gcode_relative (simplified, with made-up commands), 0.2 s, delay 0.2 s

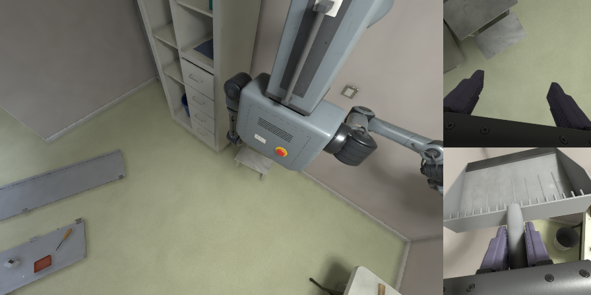R 334 -726 1298, 29 -73 -62, -93 -37 0, 26. L 417 193 1045, 8 -12 -99, -54 -84 5, 94. Base. Camera -529 -106 2073, 44 33 -84, 63 -78 2

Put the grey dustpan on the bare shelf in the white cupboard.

T1 G91 G1 X0.0 Y0.0 Z0.0 A0.0 B0.0 C0.0 S0.2
M100 (base) -26.3 51.7 2.2
